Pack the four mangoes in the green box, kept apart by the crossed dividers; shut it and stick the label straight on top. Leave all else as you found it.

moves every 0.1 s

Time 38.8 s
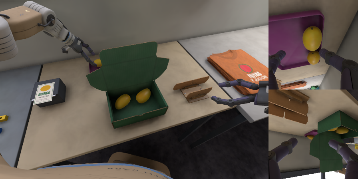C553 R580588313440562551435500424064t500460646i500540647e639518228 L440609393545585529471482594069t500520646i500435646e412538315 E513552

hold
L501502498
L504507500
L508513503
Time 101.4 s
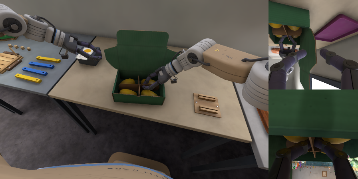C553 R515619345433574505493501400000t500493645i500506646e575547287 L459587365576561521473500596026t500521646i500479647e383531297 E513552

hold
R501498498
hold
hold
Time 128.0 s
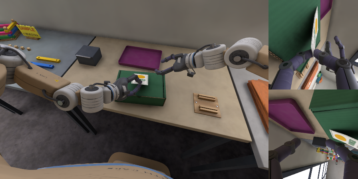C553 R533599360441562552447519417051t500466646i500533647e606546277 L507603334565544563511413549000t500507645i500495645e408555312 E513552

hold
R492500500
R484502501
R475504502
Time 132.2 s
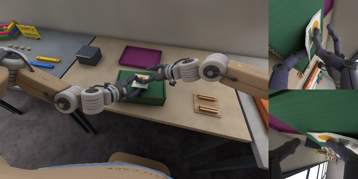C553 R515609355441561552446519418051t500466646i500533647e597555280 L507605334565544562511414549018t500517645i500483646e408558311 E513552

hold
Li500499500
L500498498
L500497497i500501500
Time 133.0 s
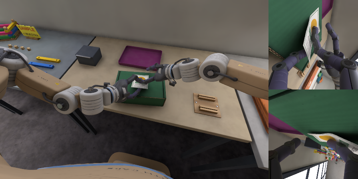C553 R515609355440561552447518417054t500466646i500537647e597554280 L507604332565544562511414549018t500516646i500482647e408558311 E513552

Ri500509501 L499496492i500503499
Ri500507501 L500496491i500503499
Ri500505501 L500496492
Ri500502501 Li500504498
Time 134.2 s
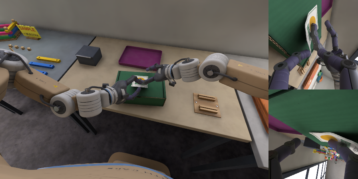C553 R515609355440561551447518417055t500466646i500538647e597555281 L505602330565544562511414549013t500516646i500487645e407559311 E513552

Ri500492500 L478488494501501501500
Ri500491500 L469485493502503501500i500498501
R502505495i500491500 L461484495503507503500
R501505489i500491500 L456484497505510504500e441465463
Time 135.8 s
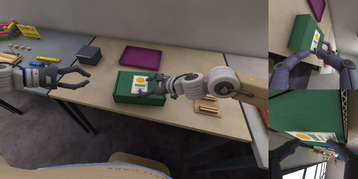C553 R514609337441562552447519417055t500466646i500537647e605557276 L453588328578547542541412523016t500516646i500484647e362541258 E513552

R516476493499501501500i500502500
R527476490498503502500i500494499
R538478486497504503500i500492499
R545481482495504504500e537485473
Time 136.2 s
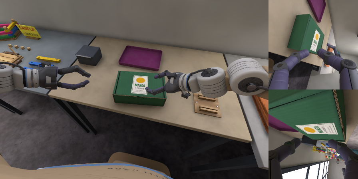C553 R524599333442561553443516419054t500466646i500537647e615551271 L453588328578547542541412523016t500516646i500484647e362541258 E513552

R548483482495504505500e537485468
R548483482495505505500
R546484482495505504500i500499500
R543485483495504504500
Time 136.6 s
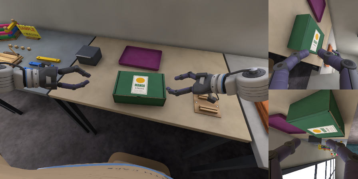C553 R542593327441561553437507422051t500466646i500534646e630546256 L453588328578547542541412523016t500516646i500484647e361541258 E513552

R533488487496503503500
R524491490497502502500
R513495495
hold
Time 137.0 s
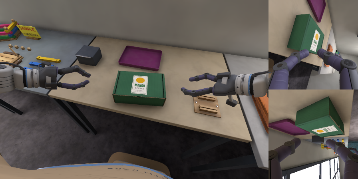C553 R554589322441562552434501425051t500466646i500533646e636543247 L453588328578547542541412523016t500516646i500484647e361541258 E513552

hold
hold
hold
hold
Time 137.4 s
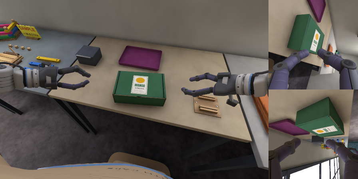C553 R555589322441562552434500425051t500466646i500533646e636543247 L453588328578547542541412523016t500516646i500484647e361541258 E513552

hold
hold
hold
hold
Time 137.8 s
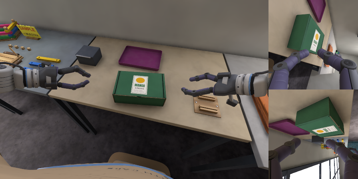C553 R555589322441562552434500425051t500466646i500533646e636543247 L453588328578547542541412523016t500516646i500484647e361541258 E513552

done
